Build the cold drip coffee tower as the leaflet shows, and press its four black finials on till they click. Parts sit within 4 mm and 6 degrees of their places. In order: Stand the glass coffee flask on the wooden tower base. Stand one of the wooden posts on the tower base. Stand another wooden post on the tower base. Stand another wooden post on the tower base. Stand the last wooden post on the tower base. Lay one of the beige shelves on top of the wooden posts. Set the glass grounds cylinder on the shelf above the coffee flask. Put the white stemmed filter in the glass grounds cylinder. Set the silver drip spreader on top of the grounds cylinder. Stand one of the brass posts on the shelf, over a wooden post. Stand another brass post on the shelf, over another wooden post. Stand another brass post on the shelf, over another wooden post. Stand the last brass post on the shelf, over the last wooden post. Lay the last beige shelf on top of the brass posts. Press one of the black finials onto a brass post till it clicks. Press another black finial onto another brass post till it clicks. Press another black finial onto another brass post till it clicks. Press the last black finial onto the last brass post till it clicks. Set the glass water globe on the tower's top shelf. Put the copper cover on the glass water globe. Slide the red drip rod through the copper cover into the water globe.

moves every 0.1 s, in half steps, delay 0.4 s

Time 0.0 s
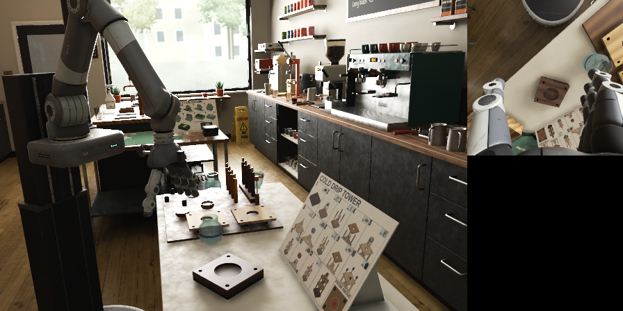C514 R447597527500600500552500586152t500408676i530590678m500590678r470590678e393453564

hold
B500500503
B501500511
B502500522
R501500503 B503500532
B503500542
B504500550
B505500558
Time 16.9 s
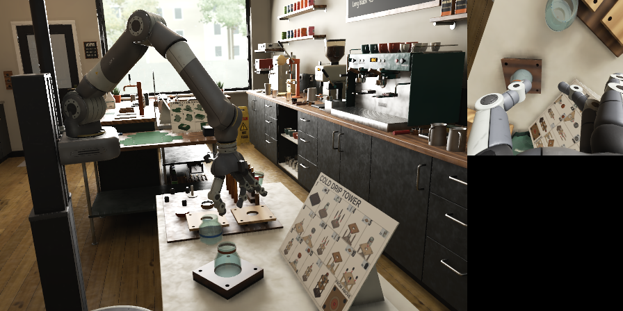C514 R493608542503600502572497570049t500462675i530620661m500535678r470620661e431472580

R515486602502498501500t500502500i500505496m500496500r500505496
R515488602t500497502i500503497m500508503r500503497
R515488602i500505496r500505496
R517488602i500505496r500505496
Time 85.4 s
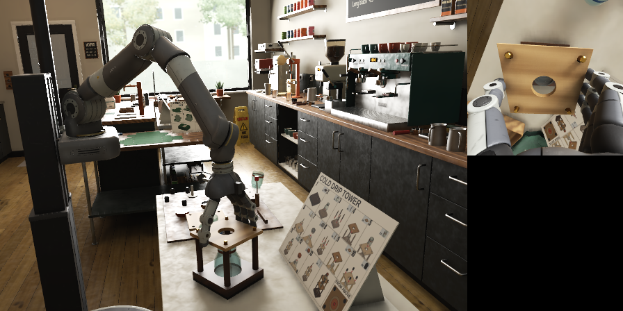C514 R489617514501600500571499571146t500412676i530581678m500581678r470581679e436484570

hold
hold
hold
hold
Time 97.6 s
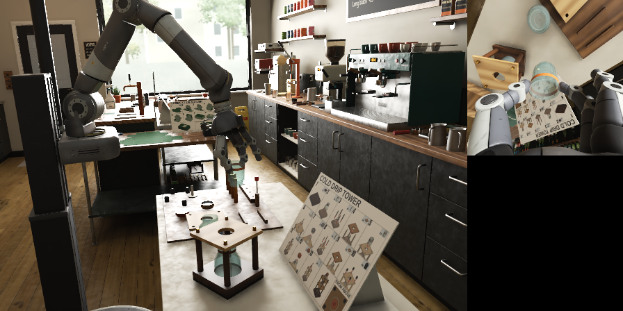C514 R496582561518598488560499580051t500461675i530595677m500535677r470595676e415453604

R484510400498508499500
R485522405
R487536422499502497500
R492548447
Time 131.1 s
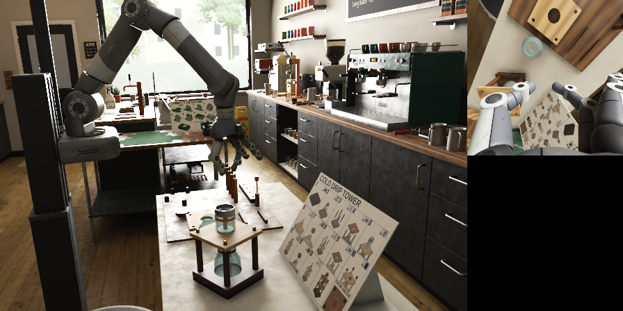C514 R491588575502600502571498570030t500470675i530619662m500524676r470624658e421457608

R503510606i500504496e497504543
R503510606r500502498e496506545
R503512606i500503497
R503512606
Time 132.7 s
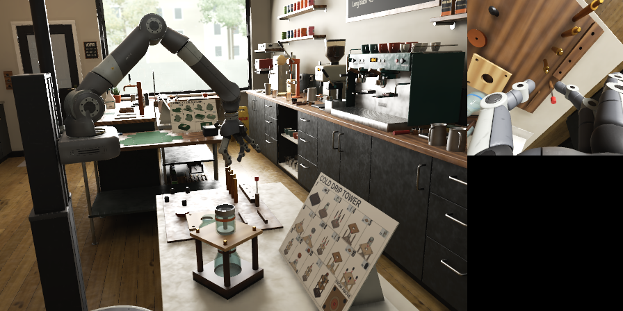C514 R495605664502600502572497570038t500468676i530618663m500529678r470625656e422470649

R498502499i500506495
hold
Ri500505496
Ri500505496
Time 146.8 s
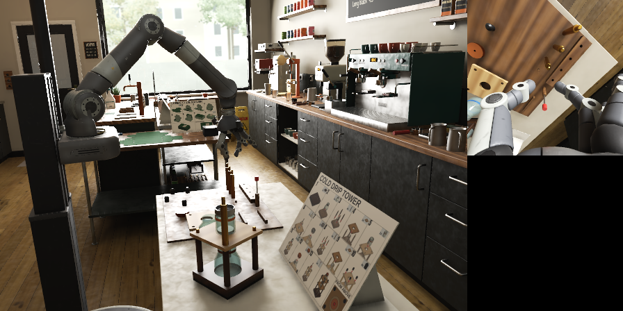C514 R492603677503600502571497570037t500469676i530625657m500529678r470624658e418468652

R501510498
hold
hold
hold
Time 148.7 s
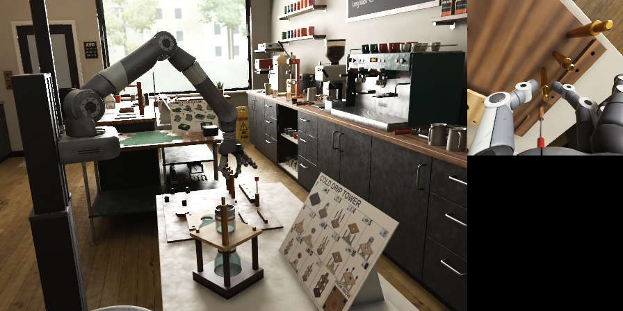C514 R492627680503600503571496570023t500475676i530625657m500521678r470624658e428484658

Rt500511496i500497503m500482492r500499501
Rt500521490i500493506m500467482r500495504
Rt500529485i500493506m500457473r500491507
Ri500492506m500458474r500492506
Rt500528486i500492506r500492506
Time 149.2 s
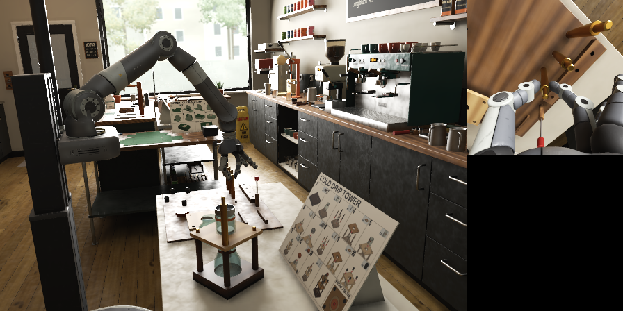C514 R492627680503600503571496570015t500479676i530625657m500517679r470624658e428484658

Ri500492506r500492505
R500498500i500492505r500492505
R500486500i500492505r500492505
R499472497i500492505r500492505
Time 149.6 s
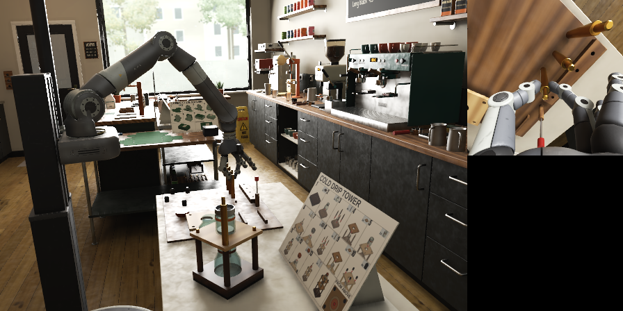C514 R492628680503600503571496570011t500481675i530617663m500515678r470616664e428484658

R497452489i500492505r500492505
R498438474i500494503r500493504
R494434448
R490440421
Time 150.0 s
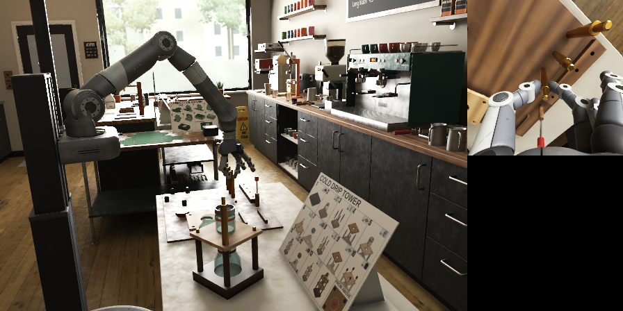C514 R492626680503600503571496570011t500481675i530607670m500515678r470607670e428483658

R488450408i500497501e483450450
R488460401e484456451
R487466399i500497501r500499500e488462448
R487470397
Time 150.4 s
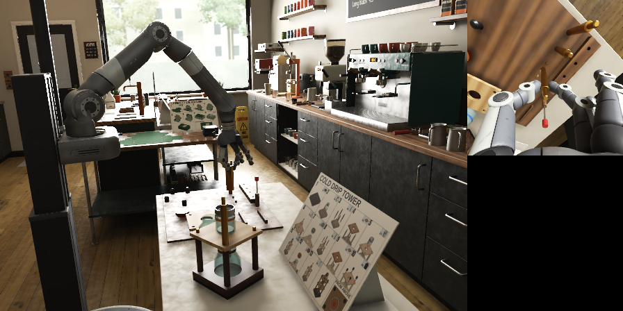C514 R491614674504600503571495570011t500481675i530599675m500515678r470598675e423473653

R487472397
R487472397r500498501
R487472397
R485472396
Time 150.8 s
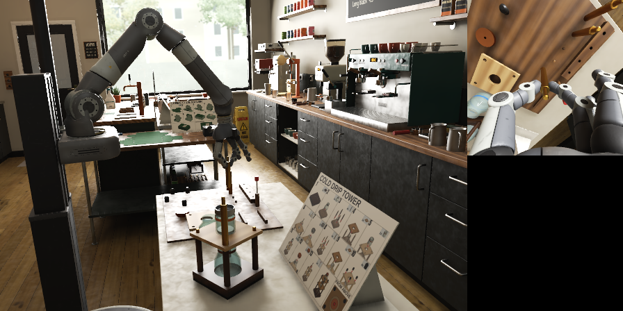C514 R488605653504600503571495570011t500481675i530596676m500515678r470597676e419463641

R485472396
R487472397
R487470397
R487472399
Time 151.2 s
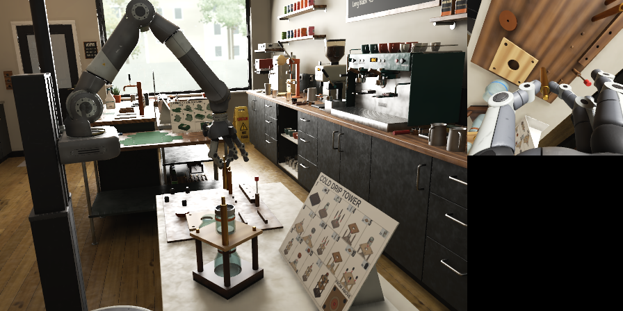C514 R485599630504600503571495570011t500481675i530595676m500515678r470595676e416456628

R487472399
R487472399
R487472397e490494472
R487472397
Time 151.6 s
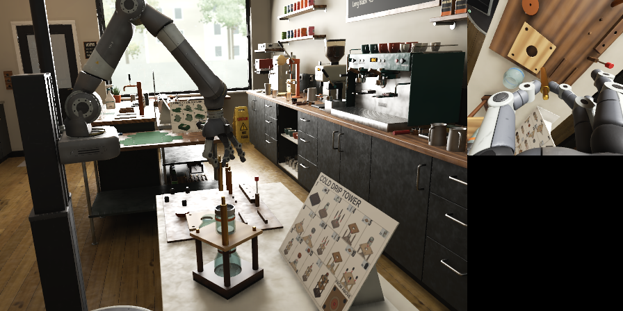C514 R481592607504600503571495570011t500481675i530595676m500515678r470595677e412451617

R487472399
R485472396
R486472394
R487472397
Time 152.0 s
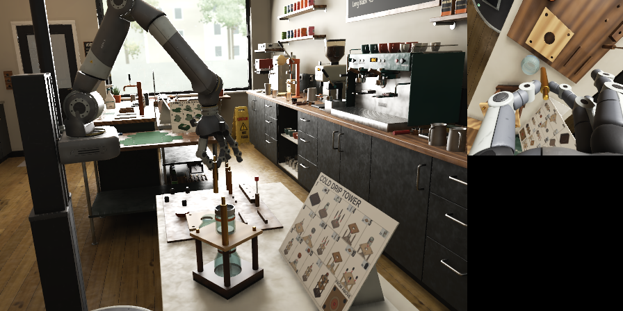C514 R478586584504600503571495570011t500481675i530595676m500515678r470595677e409449608

R487472399
R487472399
R485472396
R485476396
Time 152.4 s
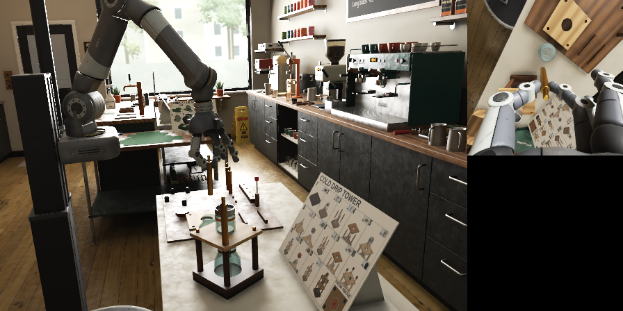C514 R475580561504600503571495570011t500481675i530595676m500515678r470595677e407449601

R487486399
R489498404
R489518423
R492536447
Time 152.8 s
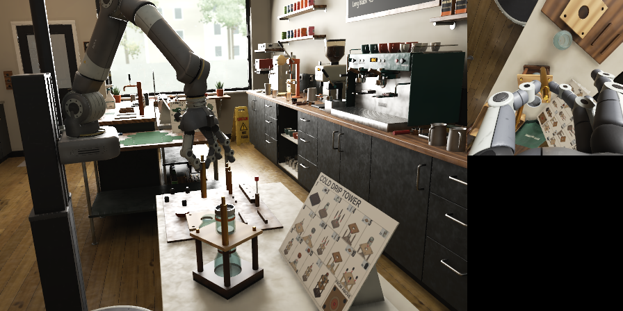C514 R471573538503600503571495570011t500481675i530595676m500515678r470595677e408450592

R496546473
R498546493
R499536502
R499522502498500499500
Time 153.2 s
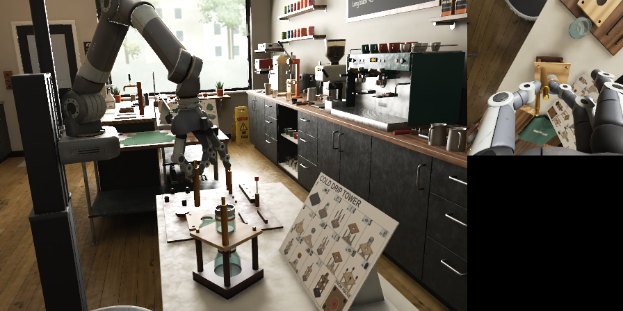C514 R468573518503600503571495570011t500481675i530595676m500515678r470595677e412455582

R500510500
hold
hold
hold
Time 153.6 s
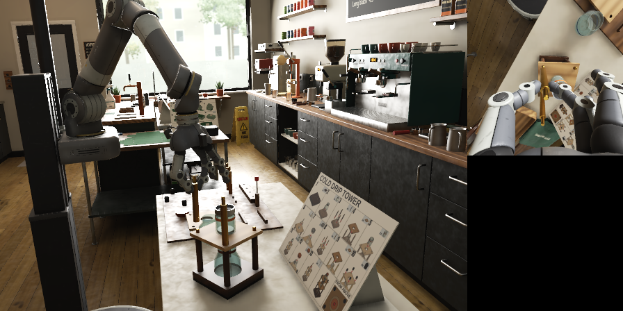C514 R468583514503600503571496570011t500481675i530595676m500515678r470595677e416459578

hold
R500502500
R500506500
R500508500501500498500
R500510500
R498510499503500499500
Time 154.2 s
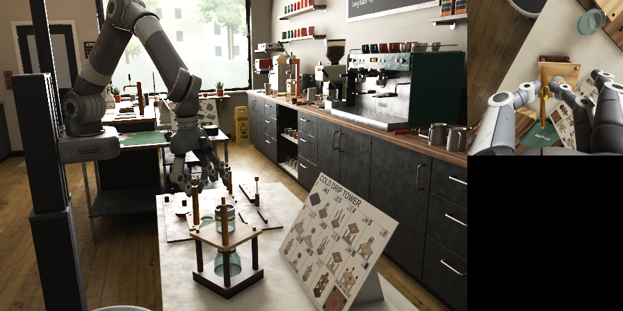C514 R468584514503600503571496570011t500481675i530595676m500515678r470595677e417460578

R500508500e507506498
R500508500501500498500
R499510502
R497508501
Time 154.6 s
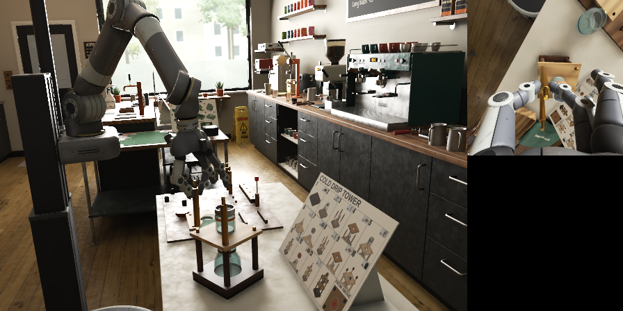C514 R468586514504600503571495570011t500481675i530595676m500515678r470595677e417460577

R500508500
R500508500
R500508500
R500508500
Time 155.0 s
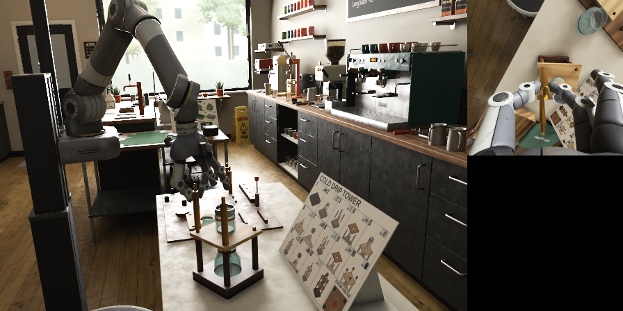C514 R468588514505600504571494570011t500481675i530595676m500515678r470595677e418461576

R500508500
R500506500
hold
R500500500
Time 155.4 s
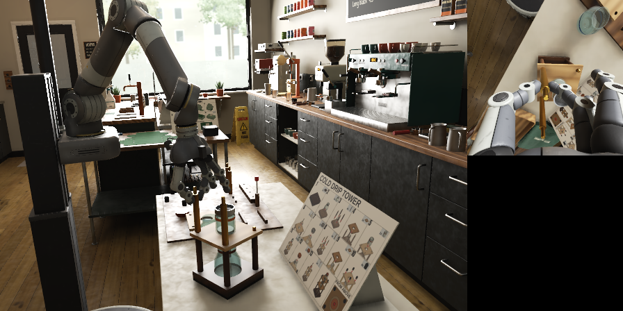C514 R468590514505600504571494570011t500481675i530595676m500515678r470595677e418462576

hold
hold
hold
hold
hold
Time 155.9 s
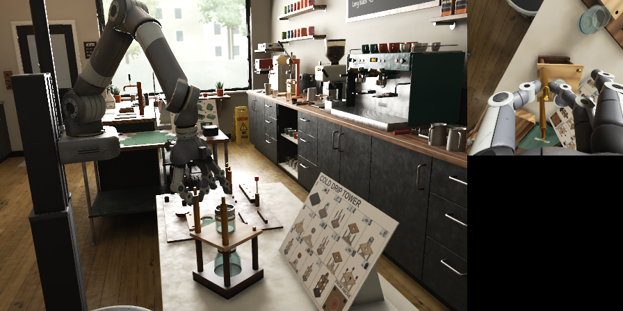C514 R468591514505600504571494570011t500481675i530595676m500515678r470595677e419462575

Rt500525488m500461477
R499498502t500512496m500481492
Rt500499500m500500501
Rt500498500m500501500
Rt500497500m500502500
Rt500497499m500503499
Rt500490500i500511494m500511499r500511494
Rt500490500i500517491m500511500r500517491
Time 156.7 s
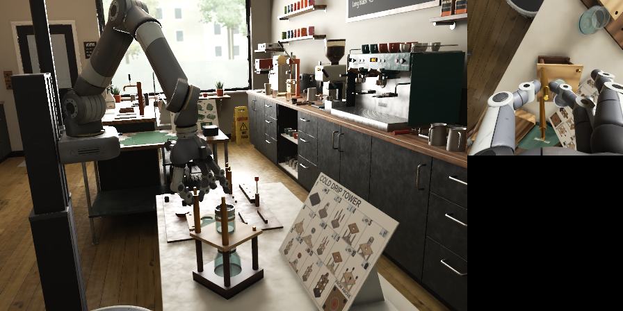C514 R468591514505600504571494570014t500480675i530595676m500517679r470595677e418462576

Rt500494500i500517490m500508500r500520487
Rt500498500i500515490r500516489
R500494500i500513490r500513490
R500474500i500510492r500509493
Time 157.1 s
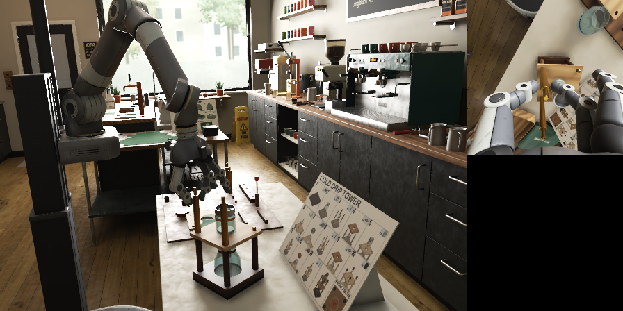C514 R468591514505600504571494570027t500473675i530600673m500523678r470600674e419462576

R499452502i500506495
R500440513
R503440530t500499500i500502499m500501500r500501499
R506452559r500501499
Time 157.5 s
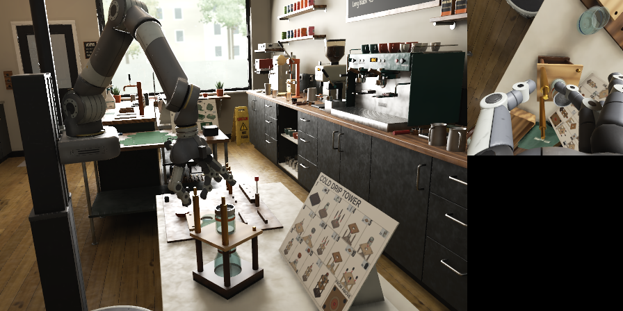C514 R468590514505600504571494570036t500469675i530620661m500529678r470621660e418462576

R510468585
R511484600
R510496604
R510504604
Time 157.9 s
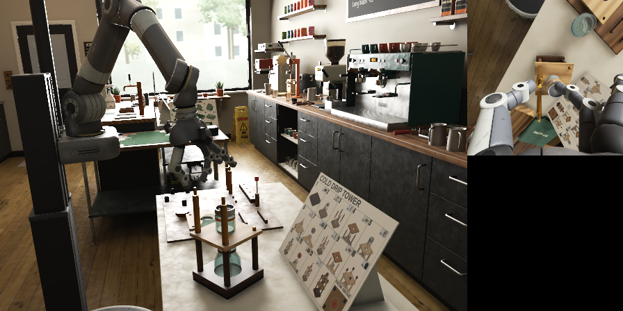C514 R468577519506600504571493570037t500469675i530625657m500529678r470624658e413456581

R512508605
R512508605
R510508604501500503500
R510508604
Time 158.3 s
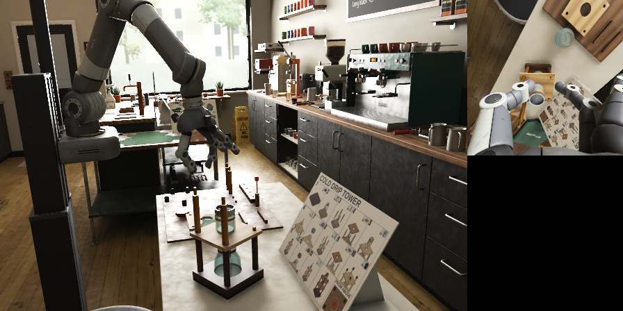C514 R471574541505600503571494570038t500469675i530625657m500530678r470625657e407450592

R512510605
R512510605
R510512604
R511512602
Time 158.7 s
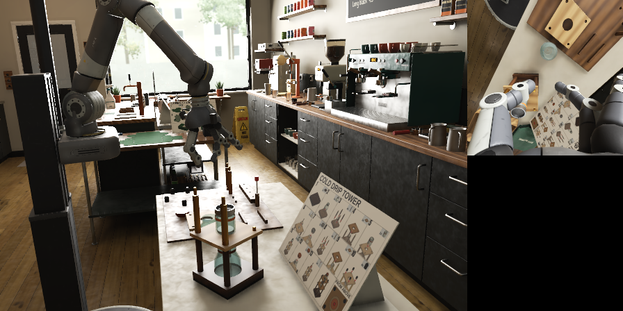C514 R474576564504600504572494570038t500469675i530625657m500530678r470625657e403447600

R510512604e502502539
R510514604
R510514604500498500500
R511514602
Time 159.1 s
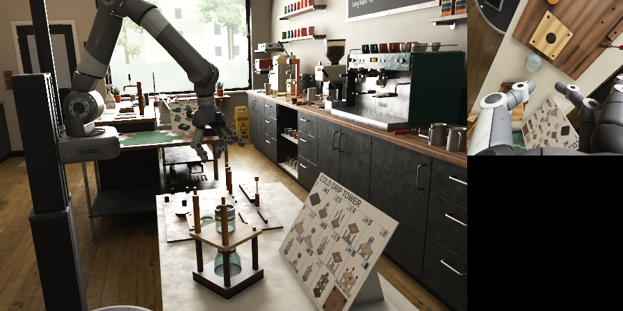C514 R477579588504600504572495570038t500469675i530625657m500530678r470625657e402446607

R511514602
R511516602
R512516605
R511516602
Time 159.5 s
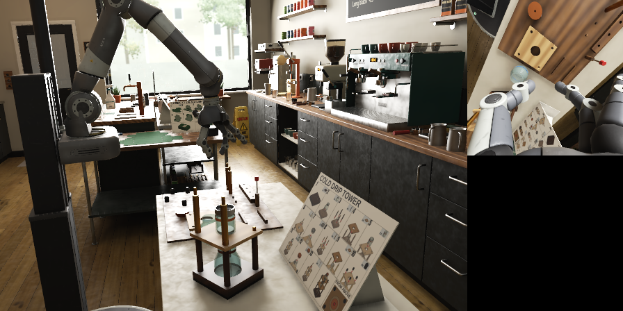C514 R479581608504600503571495570038t500469675i530625657m500530678r470625657e403447616

R511518602500500500500
R510518604
R510518604
R511520600
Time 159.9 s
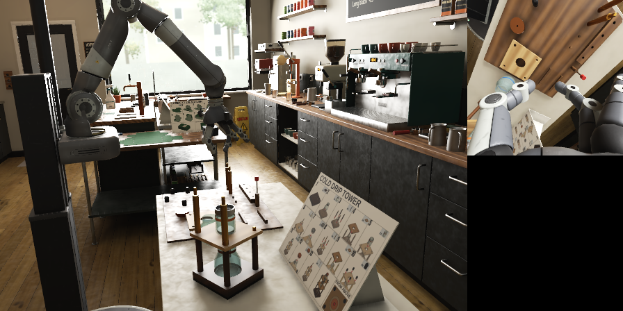C514 R482585634504600503571495570038t500469675i530625657m500530678r470625657e406449624

R511520602502500501500
R511522602
R511524600e513538557
R510532598
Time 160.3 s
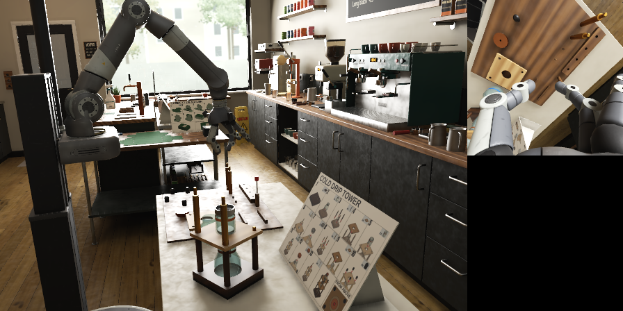C514 R485590657503600502571496570038t500469675i530625657m500530678r470625657e410454635

R508540593
R507550576
R507556555
R504554527
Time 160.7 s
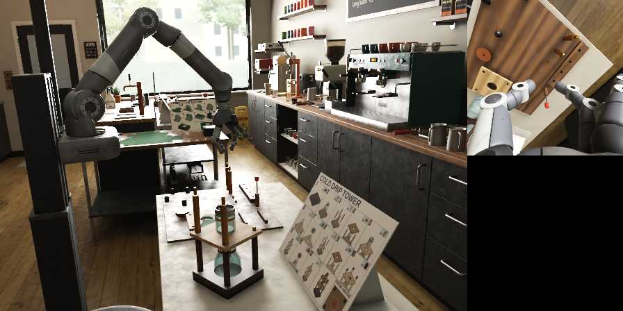C514 R488594677503600503572496570038t500469675i530625657m500530678r470625657e414462647

R502548507
R501534498
R501522498
hold
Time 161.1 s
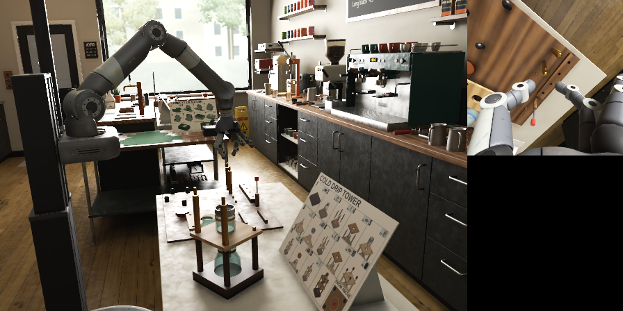C514 R489606695502600502571497570038t500469675i530625657m500530678r470625657e419473658

hold
hold
hold
hold
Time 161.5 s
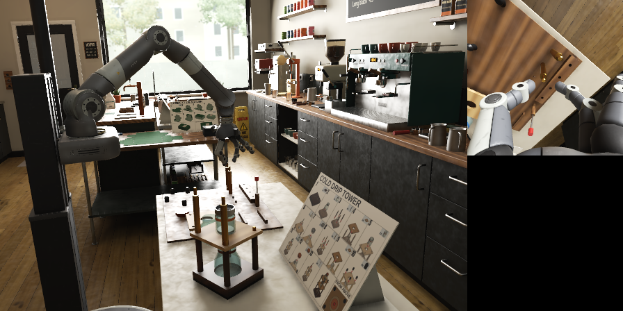C514 R490613695503600503571496570038t500469675i530625657m500530678r470625657e422478660

R498516499
R498534499
R501544498
R501546498
R498540499
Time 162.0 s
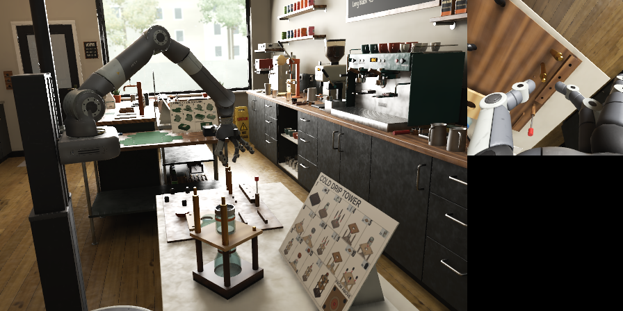C514 R490613695503600503571496570038t500469675i530625657m500530678r470625657e422478660

R498532499t500503500m500496500
R500522500t500504500
R500514500m500496500
Rt500504500m500496500
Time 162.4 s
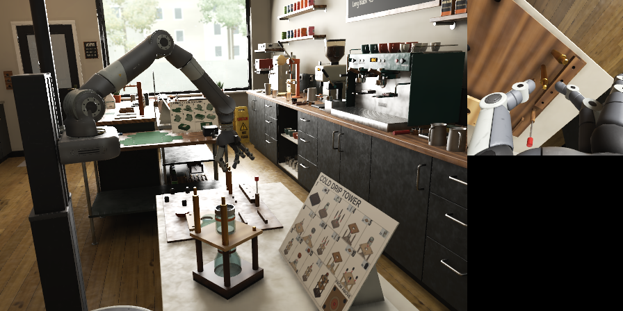C514 R489622695503600503571496570038t500469675i530625657m500530678r470625657e425483661

R500502500t500504500m500496500
R500500500m500496500
Rt500504500m500496500
Rm500496500
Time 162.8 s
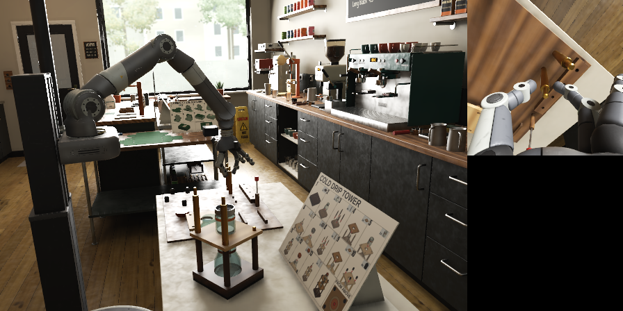C514 R489627695503600503571496570032t500471675i530625657m500526678r470625657e427486662

Rt500503500m500496500
Rt500503500m500496500
Rt500503500m500496500
Rt500503501m500495500
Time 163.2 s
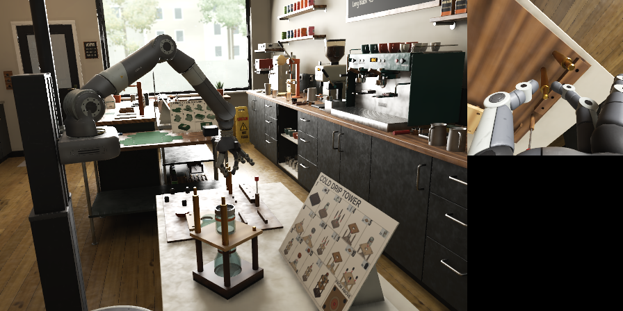C514 R489628695503600503571496570023t500476675i530625657m500521678r470625657e427486662

Rt500504499i500499501m500492497r500499501
Rt500515494i500496503m500476489r500494505
Rt500525488i500493506m500462478r500493506
R500498500t500527486i500493506m500459475r500492506
R500484500t500528486i500492506m500459475r500492506
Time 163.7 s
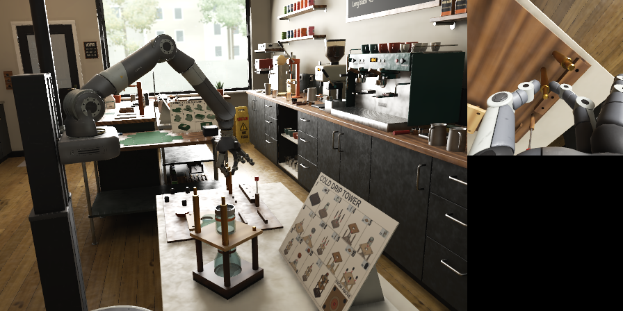C514 R489627695503600503571495570015t500479676i530625657m500517679r470625657e427486662

R501468498i500492506r500492506
R501450485i500492506r500492505
R502436469i500492505r500492505
R508434442r500492505
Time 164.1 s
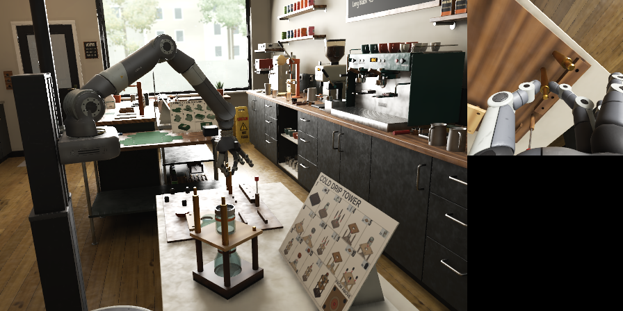C514 R489627695503600503571496570011t500481675i530618663m500515677r470616664e427486662

R510442417r500492505
R513454403i500495503r500492504
R514462399i500494503e497464451
R513470397i500494503r500496502
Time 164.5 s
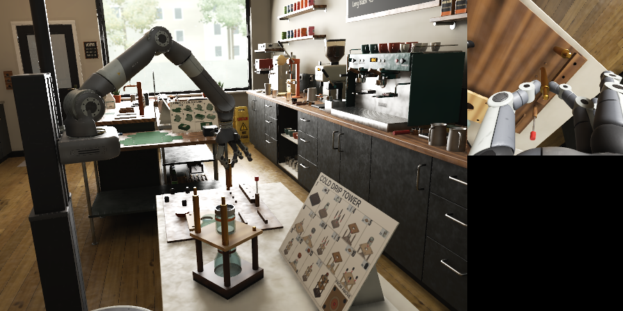C514 R490615690504600504571495570011t500481675i530607671m500515677r470607670e424479658

R513474397r500496501
R513474395i500496502r500497501
R513472395
R513474397497500501500
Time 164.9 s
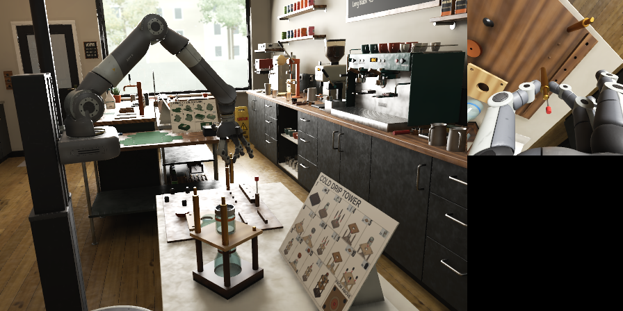C514 R492606669504600504571495570011t500481675i530601674m500515677r470598675e422468646

R513474397
R513474397
R513474395
R513472395
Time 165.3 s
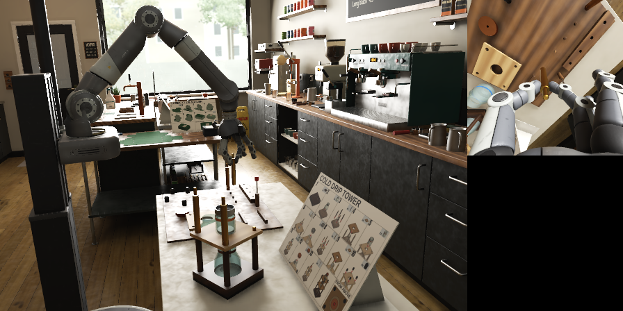C514 R495600645503600504571495570011t500481675i530597676m500515677r470595676e422462634

R513474397
R514474397
R514474397
R513472397e503500465
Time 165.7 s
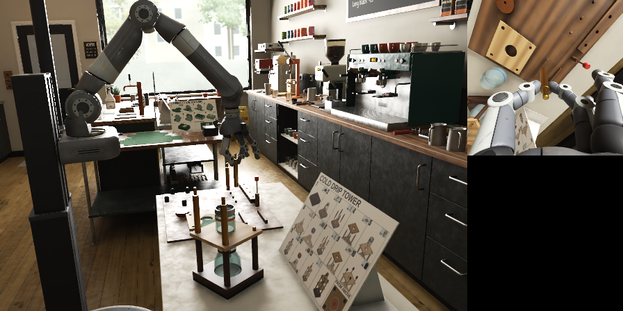C514 R497594622503600503571496570011t500481675i530596676m500515677r470595676e422459623

R513472397
R513474397
R513474395
R513474397
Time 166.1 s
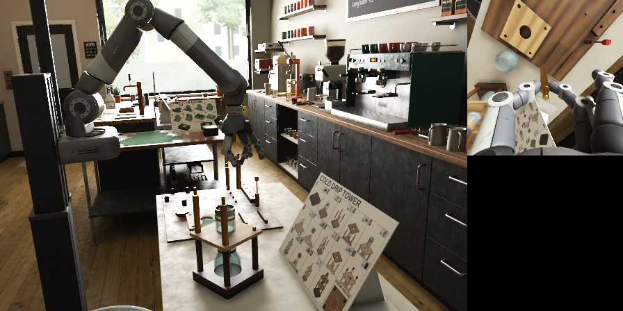C514 R500588599503600503571496570011t500481675i530596676m500515677r470595676e422458612

R513474397
R513474397
R513474395
R513474395
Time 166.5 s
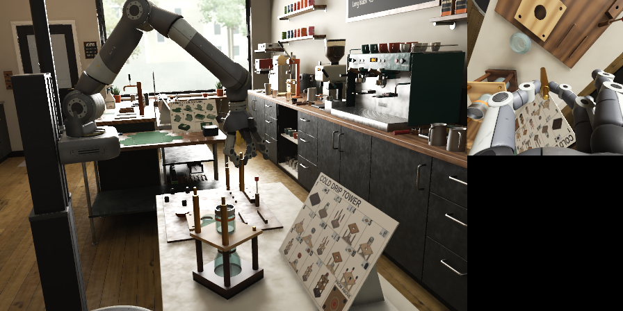C514 R502582576503600503571496570011t500481675i530596676m500515677r470595676e423458604

R513474397
R513476397
R511478394497500501500
R513488397
